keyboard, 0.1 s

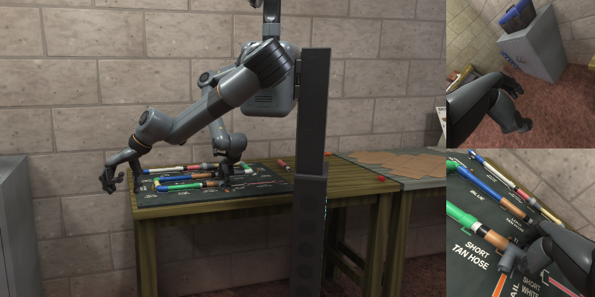R 9 513 1553, -1 100 -4, -27 3 96, 19, tips 14 28 123, 25 63 125, 6 64 124, -14 43 56. L -284 360 1029, 0 100 -1, 99 0 -15, 56, tips 16 -11 123, 27 -83 124, 6 -83 124, -13 -40 67. Base. Camera 543, 0 23 97, 100 0 0

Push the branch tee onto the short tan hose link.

R> a3 s1 x13 thumb -1 -9 2 index 0 6 1 middle 0 5 1 B 0 0 -0.1
